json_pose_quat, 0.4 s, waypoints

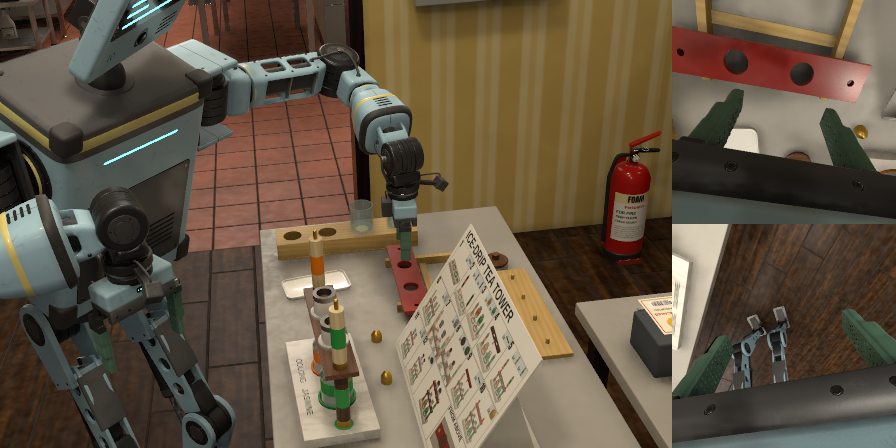R 419 -270 317, 0 0 -100, -10 -100 0, 110. L 400 443 124, -1 0 -100, 63 -77 0, 78. Base. Camera 1287 -881 1055, -55 68 -48, 80 60 -6
{"right": {"position": [0.419, -0.270, 0.317], "rotation": [0.000, -0.999, 0.049, 0.000], "gripper": 0.110}, "left": {"position": [0.400, 0.443, 0.124], "rotation": [0.001, -0.942, -0.336, 0.003], "gripper": 0.078}, "base": [0.000, 0.000, 0.000]}

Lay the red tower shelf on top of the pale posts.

{"left": {"position": [0.392, 0.471, 0.094], "rotation": [0.001, -0.933, -0.359, 0.004]}}
